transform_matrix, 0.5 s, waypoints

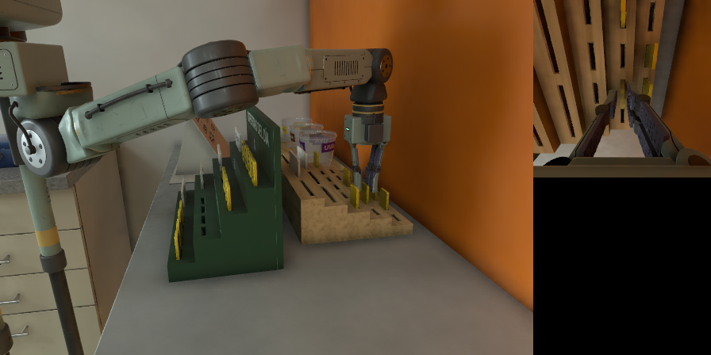R 824 17 84, -1 0 -100, 100 0 -1, 16. Base. Camera 504 -763 359, 13 95 -30, 99 -14 -4
matrix: 0.005 1.000 -0.005 0.824 1.000 -0.005 0.004 0.017 0.004 -0.005 -1.000 0.084; gripper: 0.016
base: 0.000 0.000 0.000

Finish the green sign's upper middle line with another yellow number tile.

matrix: 0.013 1.000 0.005 0.824 1.000 -0.013 -0.004 0.017 -0.004 0.005 -1.000 0.084; gripper: 0.000
